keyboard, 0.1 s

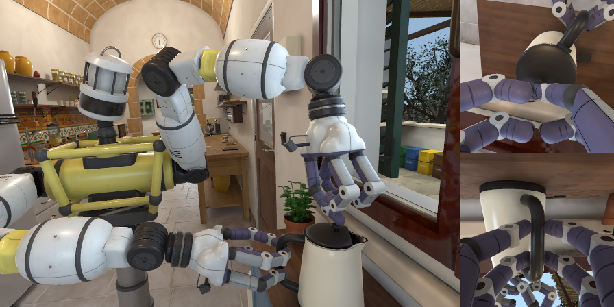R 108 398 598, 96 25 15, -15 0 99, 16, tips 30 -20 234, 29 22 234, -29 18 234, -29 -19 234. L 243 266 556, 5 98 -18, -20 18 96, 0, tips 0 -6 231, 29 -18 173, -29 -17 174, -29 18 173. Camera 513, -1 18 98, 100 5 0

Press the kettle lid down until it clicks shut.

R> x15 L> f1 thumb 0 1 0
